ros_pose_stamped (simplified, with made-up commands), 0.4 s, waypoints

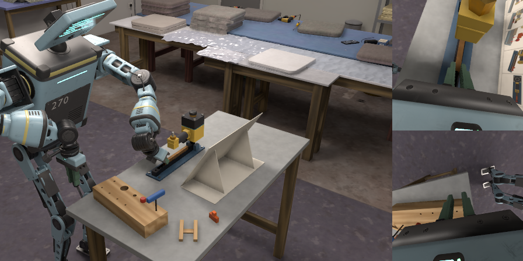R 421 -303 140, -1 0 -100, -100 9 1, 20. L 546 103 49, 5 64 -77, 100 -8 1, 12. Base. Camera 1429 -1145 1042, -44 76 -48, 86 51 2
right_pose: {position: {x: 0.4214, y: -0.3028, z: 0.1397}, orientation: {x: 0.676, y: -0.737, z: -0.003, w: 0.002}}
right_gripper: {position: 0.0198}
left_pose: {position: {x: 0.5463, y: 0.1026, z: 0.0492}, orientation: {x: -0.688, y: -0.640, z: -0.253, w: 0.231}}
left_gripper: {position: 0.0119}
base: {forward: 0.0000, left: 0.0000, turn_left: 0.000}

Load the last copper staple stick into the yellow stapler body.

right_pose: {position: {x: 0.4215, y: -0.3029, z: 0.1395}, orientation: {x: 0.676, y: -0.737, z: -0.002, w: 0.002}}
left_pose: {position: {x: 0.5468, y: 0.1057, z: 0.0492}, orientation: {x: -0.688, y: -0.640, z: -0.253, w: 0.231}}
left_gripper: {position: 0.0081}
base: {forward: 0.0002, left: 0.0001, turn_left: 0.000}
